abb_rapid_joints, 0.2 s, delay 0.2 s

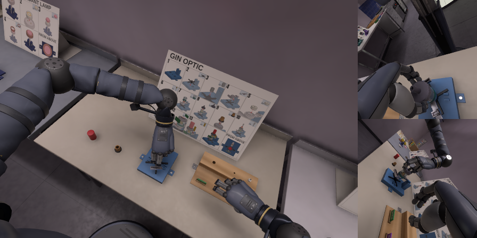R joints 114 67 -147 113 6 25 46, 455 -196 1032, 31 37 -87, 5 91 40, 24, tips 15 27 124, 24 66 126, 6 66 126, -10 40 66, -21 39 60. L joints 86 25 -104 82 127 -78 -101, 453 67 1000, -1 0 -100, 86 52 0, 44, tips 15 -17 124, 24 -76 125, 6 -75 125, -10 -43 56, -22 -42 51. Torso joints 804. Camera 216 -89 1647, 53 22 -82, 53 -84 12
T_ROB_R: MoveAbsJ [113.7,66.7,-146.6,113.0,6.1,25.4,46.4], vmax, fine, tool0;
T_ROB_R: g_MoveTo 23.9;
T_ROB_R: Set_thumb [14.6,27.2,124.5];
T_ROB_R: Set_index [23.6,66.3,125.7];
T_ROB_R: Set_middle [6.3,65.7,125.8];
T_ROB_R: Set_ring [-9.8,40.4,66.2];
T_ROB_R: Set_little [-21.5,39.1,59.5];
T_ROB_L: MoveAbsJ [86.3,25.4,-104.1,82.5,126.8,-78.3,-100.5], vmax, fine, tool0;
T_ROB_L: g_MoveTo 43.9;
T_ROB_L: Set_thumb [15.0,-16.6,124.4];
T_ROB_L: Set_index [24.2,-75.6,125.5];
T_ROB_L: Set_middle [6.3,-75.5,125.1];
T_ROB_L: Set_ring [-10.3,-42.8,56.2];
T_ROB_L: Set_little [-22.1,-41.9,50.7];
Set_torso [804.3];

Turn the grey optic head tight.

T_ROB_R: MoveAbsJ [114.1,66.7,-146.9,113.2,5.9,25.3,46.6], vmax, fine, tool0;
T_ROB_R: g_MoveTo 23.4;
T_ROB_R: Set_thumb [14.7,27.1,124.4];
T_ROB_R: Set_index [23.6,65.5,125.2];
T_ROB_R: Set_middle [5.7,65.8,125.8];
T_ROB_R: Set_ring [-9.8,40.4,65.9];
T_ROB_R: Set_little [-21.3,39.1,58.9];
T_ROB_L: MoveAbsJ [86.7,31.6,-104.4,89.6,126.0,-66.4,-85.7], vmax, fine, tool0;
T_ROB_L: g_MoveTo 54.3;
T_ROB_L: Set_thumb [14.9,-11.1,124.4];
T_ROB_L: Set_index [24.2,-81.6,125.5];
T_ROB_L: Set_middle [6.3,-81.5,125.1];
T_ROB_L: Set_ring [-10.3,-40.7,57.2];
T_ROB_L: Set_little [-21.7,-41.9,50.6];
Set_torso [803.1];
